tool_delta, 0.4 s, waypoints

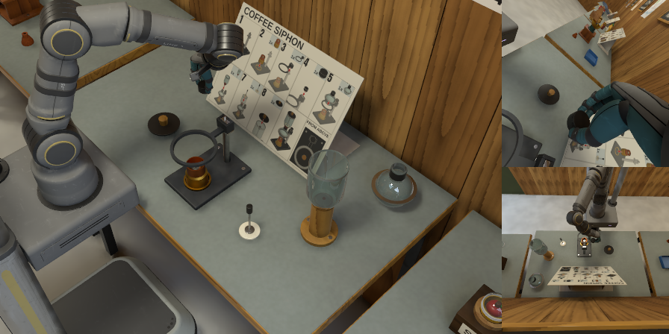R -113 931 1055, 1 100 0, -52 0 86, 25, tips 12 19 104, 18 56 106, 4 56 105. Base. Camera 1178, 0 76 65, 100 0 0

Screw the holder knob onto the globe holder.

R477446533499501447485t501514497i500492497m500496499 B500500500
